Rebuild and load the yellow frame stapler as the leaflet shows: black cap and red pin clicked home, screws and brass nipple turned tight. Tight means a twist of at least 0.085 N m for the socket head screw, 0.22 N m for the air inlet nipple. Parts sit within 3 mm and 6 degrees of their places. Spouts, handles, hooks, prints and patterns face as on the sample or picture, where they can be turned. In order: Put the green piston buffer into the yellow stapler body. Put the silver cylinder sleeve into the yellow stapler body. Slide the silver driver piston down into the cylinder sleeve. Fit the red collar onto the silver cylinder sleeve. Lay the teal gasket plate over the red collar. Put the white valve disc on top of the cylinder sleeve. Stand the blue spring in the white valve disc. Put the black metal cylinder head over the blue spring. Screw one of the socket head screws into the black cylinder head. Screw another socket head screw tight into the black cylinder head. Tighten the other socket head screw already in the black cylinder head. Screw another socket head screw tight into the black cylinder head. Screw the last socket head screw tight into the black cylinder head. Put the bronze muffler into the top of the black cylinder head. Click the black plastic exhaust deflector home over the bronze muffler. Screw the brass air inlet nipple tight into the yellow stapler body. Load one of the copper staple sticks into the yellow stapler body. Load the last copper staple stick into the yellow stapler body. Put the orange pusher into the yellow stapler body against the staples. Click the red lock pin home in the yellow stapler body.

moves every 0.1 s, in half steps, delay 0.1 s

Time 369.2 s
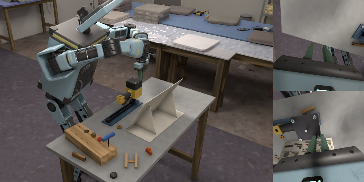C528 R509704686500600501542499591015e468627623 L515718745500600500450500414029e487660817

R500502500498394500500
R500502500498394500500
R500502500500392500500e503514493
R500502500500392500500
R500500500500392500500
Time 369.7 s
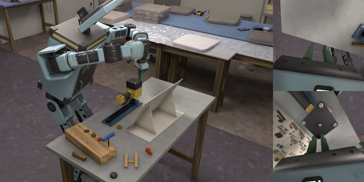C528 R509704686501600501445500584015e469633620 L515718745500600500450500414029e487660817

R500500500500392500500
R500502500498392500500
R500502500498392498500
R498502500500392500500
R500500500500394500500e501510496
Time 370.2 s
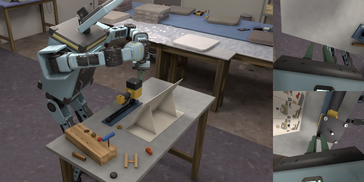C528 R509705686501600500400501497015e470638619 L515718745500600500450500414029e487660817

R500500500500394500500
R500500500500392500500
R500502500498392500500
R500500500498392500500
R500500500500392500500e500504498
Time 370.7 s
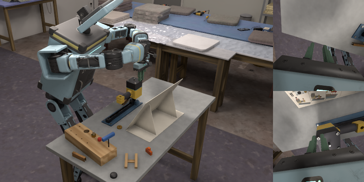C528 R509705686501600501449501414015e471642618 L515718745500600500450500414029e487660817

R500500500500392500500
R500500500500392500500
R500502500500394500500
R500500500498400500500
R500500500498438500500
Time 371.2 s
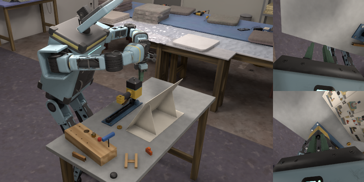C528 R509705686501600501546501411015e471644618 L515718745500600500450500414029e487660817

R500500500500478500500
hold
hold
R500500500500544500485
R500500502500590500500
